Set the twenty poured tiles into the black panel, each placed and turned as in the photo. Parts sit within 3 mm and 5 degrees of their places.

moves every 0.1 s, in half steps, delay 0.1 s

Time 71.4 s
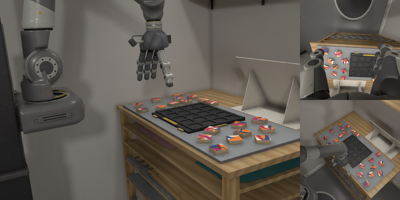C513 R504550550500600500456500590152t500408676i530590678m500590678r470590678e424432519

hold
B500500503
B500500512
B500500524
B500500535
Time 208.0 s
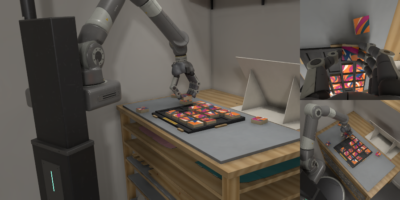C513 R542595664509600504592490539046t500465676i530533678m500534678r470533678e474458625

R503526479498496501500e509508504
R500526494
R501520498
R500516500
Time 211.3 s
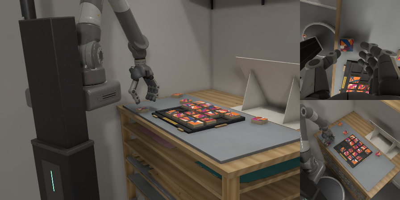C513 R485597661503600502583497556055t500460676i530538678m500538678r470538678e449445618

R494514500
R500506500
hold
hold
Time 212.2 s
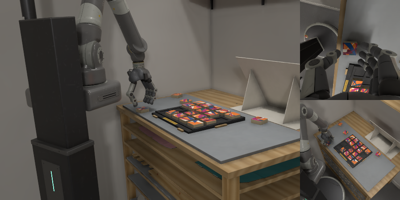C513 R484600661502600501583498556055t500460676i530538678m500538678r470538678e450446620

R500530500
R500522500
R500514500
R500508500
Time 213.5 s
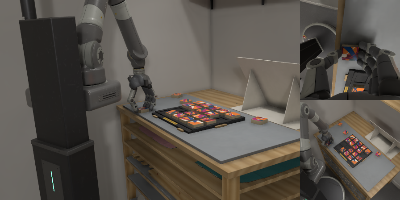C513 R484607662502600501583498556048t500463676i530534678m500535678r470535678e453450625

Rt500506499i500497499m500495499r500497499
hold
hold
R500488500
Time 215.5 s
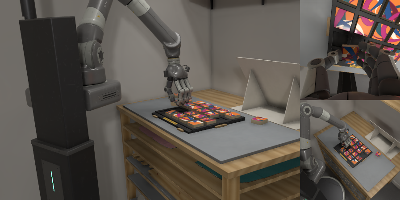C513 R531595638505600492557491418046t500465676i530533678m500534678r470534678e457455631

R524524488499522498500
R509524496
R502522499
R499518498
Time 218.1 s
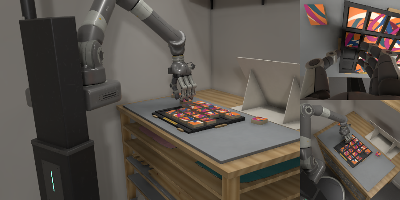C513 R535594662504600493555491417055t500460676i530538678m500538678r470538678e458466642

R498500610502482501500
R498502610504484501500
R500500610504484501500
R499500612504482501500
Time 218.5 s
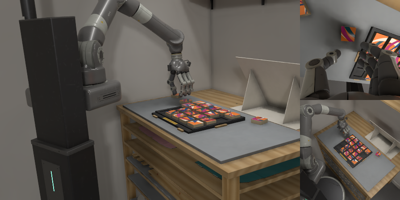C513 R535594684504600494564493424055t500460676i530538678m500538678r470538678e459473647

R499500612505484503500
R498500610503484503500
R501502605502484501500
R500506599504484501500
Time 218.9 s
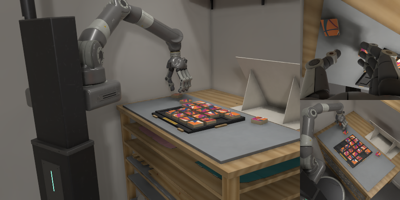C513 R534594712503600496575495434055t500460676i530538678m500538678r470538678e465490655

R500510587504486501500
R501516558504492501500
R502520531504496501500
R501516512
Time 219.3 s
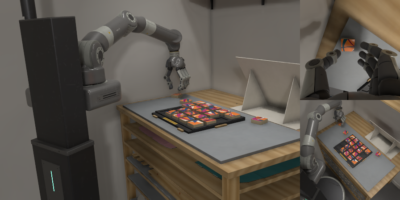C513 R534597728502600497580497440055t500460676i530538678m500538678r470538678e471504658

R501510504
hold
hold
hold
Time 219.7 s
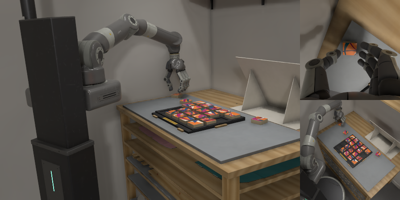C513 R534599729502600498581498441055t500460676i530538678m500538678r470538678e471505658

R500514500
R500530500
R500534500
R500526500
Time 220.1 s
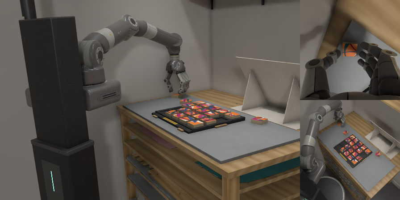C513 R534602729502600499581498441055t500460676i530538678m500538678r470538678e471506658

R500518500
R500512500
hold
hold
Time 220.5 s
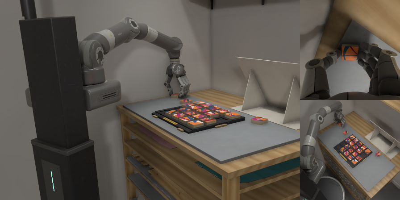C513 R534607730502600499581498441055t500460676i530538678m500538678r470538678e472509658

Rt500504500i500496500m500496500r500496500
Rt500505500m500495500
Ri500495500r500496500
Rt500501500i500501500m500500501r500501500
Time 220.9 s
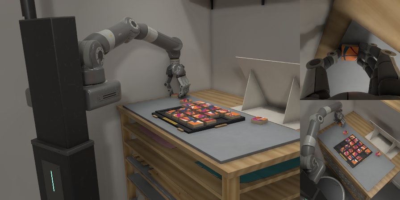C513 R534607730502600499581498441048t500463676i530534678m500535678r470534678e472509658

Rt500503499i500499500m500499500r500499500
Rt500505499i500498500m500497499r500498500
Rt500506499r500497500
Ri500497500m500496499r500497500
Rt500505499
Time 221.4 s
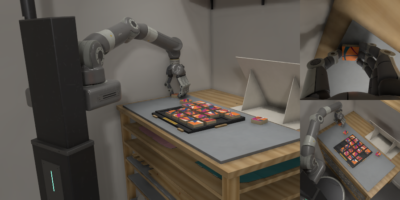C513 R534607730502600499581498441046t500465675i530533678m500535678r470534678e472509658

Rt500505499
Rm500496499
R500498500i500497499
R500488500
R501478498
R503468487500494500500
R507462473498484499500
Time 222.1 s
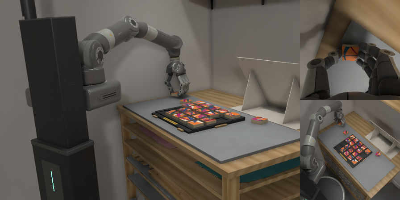C513 R534604729502600499581498441046t500465675i530533678m500535678r470533678e471507658

R518460442498466499500
R526466410499450498500
R529474393499440498500
R530482388498436499500e510418452
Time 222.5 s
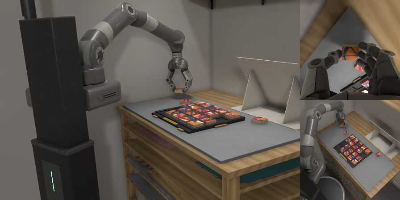C513 R540595711504600500597496475046t500465675i530533678m500535678r470533678e470485651

R532492388498436499500e518430450
R534498386498436499500
R532498386498436501500
R532498386500434500500
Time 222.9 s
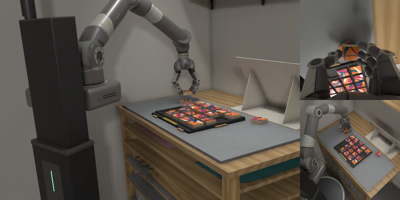C513 R546595689506600501598494518046t500465675i530533678m500535678r470533678e473474641

R534498387499434498500
R534498386499436498500
R532500388500436500500
R534500386500436500500
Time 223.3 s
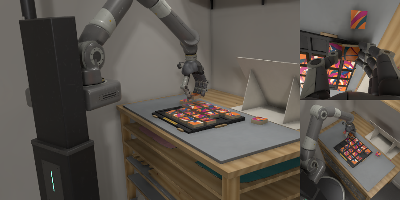C513 R553594663505600505576493564046t500465675i530533678m500535678r470533678e483463625

R534500386500436500500
R534498387502434499500
R532500388502434499500
R534500387502436499500
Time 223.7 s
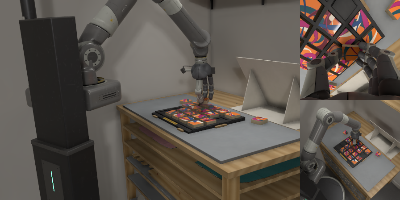C513 R561594638503600508535491593046t500465675i530533678m500535678r470533678e492457606

R534500386500436500500
R534500386500436500500
R534502387502436501500
R533508392502436501500i500498500m500497500r500497499
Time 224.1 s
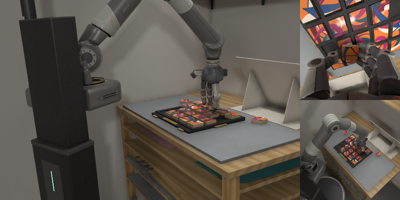C513 R568594612499600509485491598046t500465675i530533678m500535678r470533678e500457587

R524518419501454502500
R513524455500476500500
R504526484500488500500
R501524498
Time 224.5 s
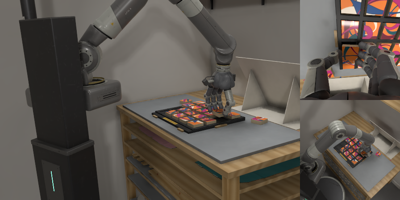C513 R572599597495599510456489589046t500465675i530533678m500535678r470533678e507462574

R500520500
R498514501
R498508501499502498500
R500506500
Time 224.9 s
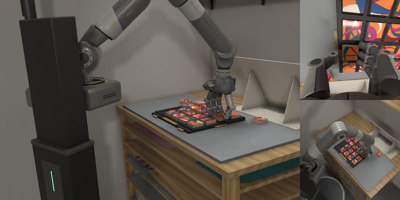C513 R572603597495599510456489589046t500465675i530533678m500535678r470533678e509463574

hold
hold
hold
Rt500503500i500498500m500498500r500498500
Rt500501500i500499500m500499500r500499500
